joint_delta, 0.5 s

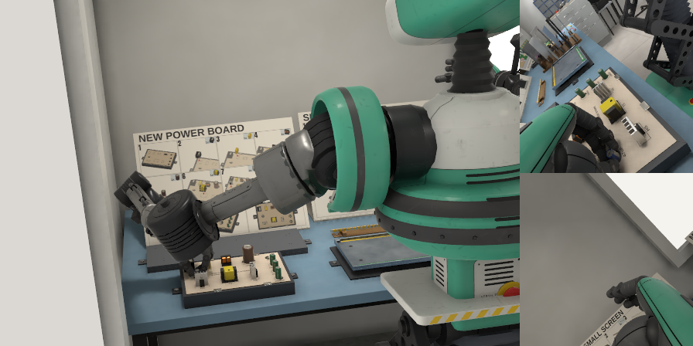R joints 19 16 5 133 33 -55 80, 528 -167 1207, 56 82 -5, 82 -56 11, 96, tips 15 -12 123, 21 106 124, 4 106 125, -13 107 122, -28 104 102. L joints 31 59 -19 66 99 -100 -103, 412 443 846, -4 -6 -100, 9 99 -6, 3, tips 15 -38 124, 24 -60 126, 6 -51 124, -10 -43 56, -22 -41 51. Torso joints 276. Base. Camera -989 482 1505, 94 -13 -31, -16 -99 -6

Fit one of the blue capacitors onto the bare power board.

L497503502504502500502525t500513500i500491500m500483501r500501504l501502505 B500500500
